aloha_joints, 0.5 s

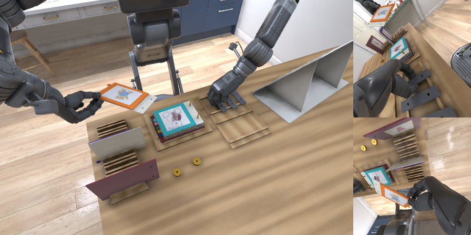R joints 85 47 -85 62 -64 102 -113, 467 -268 190, -62 71 -34, 22 -26 -94, 0, tips 13 40 124, 23 54 125, 4 54 125, -10 43 56, -22 42 50. L joints 80 48 -110 96 113 -33 -54, 427 142 12, 1 -2 -100, -14 99 -3, 19, tips 15 -29 124, 23 -64 125, 6 -64 125, -10 -40 59, -20 -38 54. Torso joints 324. Base. Camera 870 -165 556, -59 18 -79, 30 96 0
[1.397, 0.832, -1.914, 1.671, 1.968, -0.584, -0.943, 0.20, 0.015, -0.029, 0.124, 0.023, -0.064, 0.125, 0.006, -0.064, 0.125, -0.010, -0.040, 0.059, -0.020, -0.038, 0.054, 1.475, 0.814, -1.490, 1.080, -1.119, 1.775, -1.979, 0.00, 0.013, 0.040, 0.124, 0.023, 0.054, 0.125, 0.004, 0.054, 0.125, -0.010, 0.043, 0.056, -0.022, 0.042, 0.050, 0.324, 0.000, 0.000, 0.000]

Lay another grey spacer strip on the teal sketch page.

[1.498, 0.848, -1.886, 1.740, 1.951, -0.664, -0.830, 0.05, 0.016, -0.041, 0.121, 0.023, -0.057, 0.123, 0.006, -0.057, 0.123, -0.010, -0.040, 0.058, -0.020, -0.038, 0.055, 1.475, 0.814, -1.490, 1.079, -1.119, 1.776, -1.979, 0.00, 0.015, 0.064, 0.114, 0.020, 0.040, 0.118, 0.005, 0.042, 0.118, -0.010, 0.043, 0.056, -0.022, 0.042, 0.050, 0.324, 0.000, 0.000, 0.001]
